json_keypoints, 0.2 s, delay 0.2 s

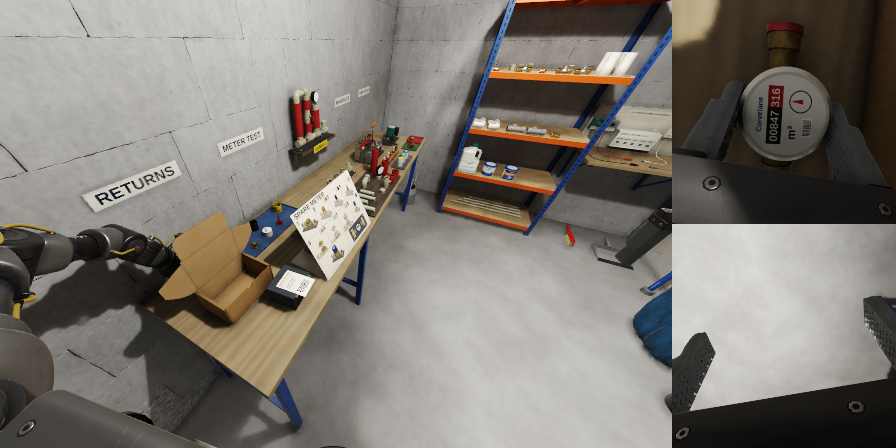R 488 -427 468, 0 0 -100, 0 100 0, 110. L 519 652 72, 39 -15 -91, -35 -94 0, 57. Base. Head 14 39. Camera 136 23 733, 75 19 -63, 25 -97 0
{"right": {"points": [487.9, -426.7, 588.4, 487.6, -491.9, 468.5, 487.7, -361.9, 468.3]}, "left": {"points": [471.9, 669.5, 180.7, 505.7, 615.8, 71.8, 532.2, 688.0, 71.6]}, "base": [0.0, 0.0, 0.000], "head": [0.251, 0.682]}

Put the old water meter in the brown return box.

{"right": {"points": [485.7, -428.2, 588.6, 485.7, -493.2, 468.7, 485.8, -363.2, 468.6]}, "left": {"points": [378.6, 690.8, 210.4, 413.5, 640.5, 101.8, 438.2, 702.8, 101.6]}}
